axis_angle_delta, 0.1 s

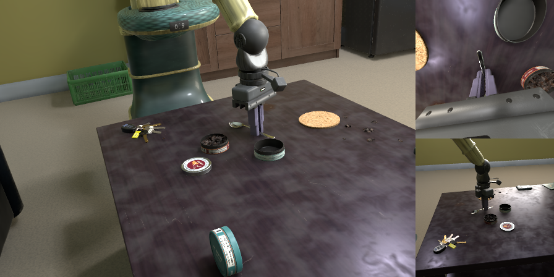R 622 124 12, 0 0 -100, 54 -84 0, 6. Camera 1437 -160 419, -88 17 -44, 24 96 -11

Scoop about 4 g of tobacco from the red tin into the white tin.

position: 0.0 0.0 0.0; rotation: -0.70 -0.37 -0.61 0.1; gripper: 0.0
